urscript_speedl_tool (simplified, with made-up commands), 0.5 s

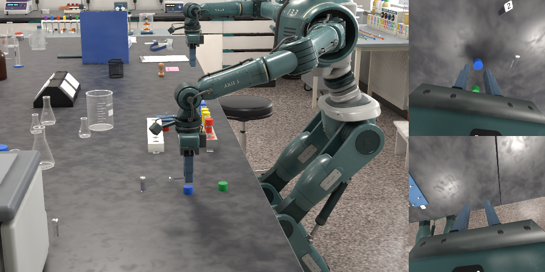R -47 451 2495, 1 100 0, -10 0 100, 33. L -41 561 1493, 0 100 1, -10 -1 100, 32. Base. Camera 613, 0 29 96, 100 0 0

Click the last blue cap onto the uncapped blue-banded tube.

right: speedl(in_tool([0.000, 0.000, 0.000, 0.00, 0.00, 0.00]), a=5)
right: rq_move(178)
left: speedl(in_tool([0.002, 0.003, 0.057, 0.00, 0.00, -0.02]), a=5)
left: rq_move(164)
set_base([0.000, 0.000, 0.000])
